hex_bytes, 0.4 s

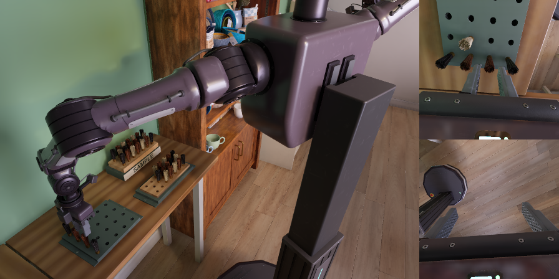R 608 348 1156, 0 100 0, 79 0 61, 110. L -395 739 579, 0 100 1, 87 1 -50, 29. Base. Camera 839, 0 56 83, 100 -1 0

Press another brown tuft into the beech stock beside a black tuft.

8008008008008008000007C67F4834800800800BC9800800800
